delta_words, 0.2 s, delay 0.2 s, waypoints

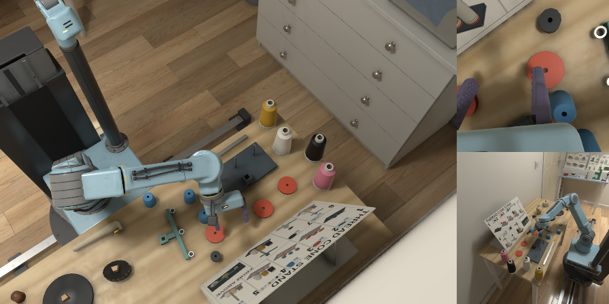R -36 1169 383, 16 82 -55, -96 0 -28, 72. Base. Camera 1228, -1 88 47, 100 1 0

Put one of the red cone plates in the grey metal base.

R left 35 near 12 tipaway 1 ccw 15 tipleft 1 B500500500
